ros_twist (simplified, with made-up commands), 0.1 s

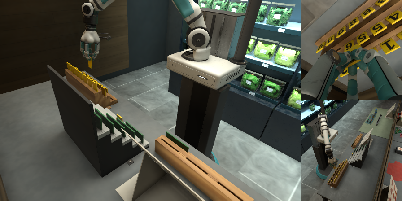R 446 -438 216, 13 -1 -99, 99 0 13, 11, tips 0 -8 146, 11 -3 148, 8 14 147, -8 14 147, -11 -3 148. Base. Camera 925 573 627, -58 -61 -55, -74 68 3

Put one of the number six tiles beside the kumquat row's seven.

twist: {linear: {x: 0.028, y: 0.224, z: 0.018}, angular: {x: -0.01, y: 0.03, z: 0.00}}
gripper: {position: 0.000}
thumb: {thumb_x: 0.000, thumb_y: 0.000, thumb_z: 0.000}
index: {index_x: 0.012, index_y: 0.009, index_z: -0.003}
middle: {middle_x: 0.000, middle_y: 0.000, middle_z: 0.000}
ring: {ring_x: 0.000, ring_y: 0.000, ring_z: 0.000}
little: {little_x: 0.000, little_y: 0.000, little_z: 0.000}
cmd_vel: {linear: {x: 0.000, y: 0.000}, angular: {z: 0.00}}
